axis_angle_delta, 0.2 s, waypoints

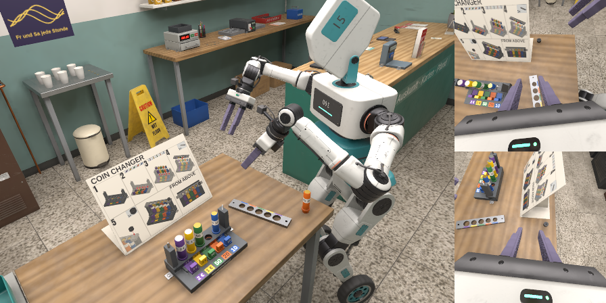R 532 -133 247, 53 22 -82, 41 -91 1, 44. L 528 128 246, 39 -43 -82, -75 -66 -1, 45. Base. Camera 837 1020 878, -21 -82 -53, -96 29 -6

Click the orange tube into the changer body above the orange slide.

right position: 0.0 0.0 0.0; rotation: 0.30 0.69 -0.66 0.3
left position: 0.0 0.0 0.0; rotation: -0.05 0.41 -0.91 0.3
base: 1.3 0.0 4.2
